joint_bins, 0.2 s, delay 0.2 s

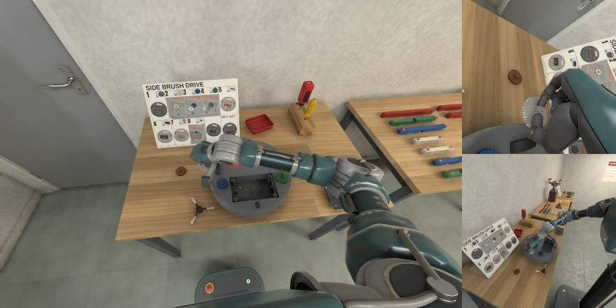R joints 50 34 -73 109 36 -57 17, 505 35 919, 19 -5 -98, 57 82 7, 3, tips 17 33 107, 18 58 108, 7 45 62, -10 43 56, -22 42 51. Torso joints 780. Base. Camera 127 -13 1492, 58 -8 -81, -14 -99 0

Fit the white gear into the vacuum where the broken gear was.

121 156 130 145 136 139 120 0 128 128 128 128 128 128 128 128 128 128 128 128 128 128 128 128 128 128 128
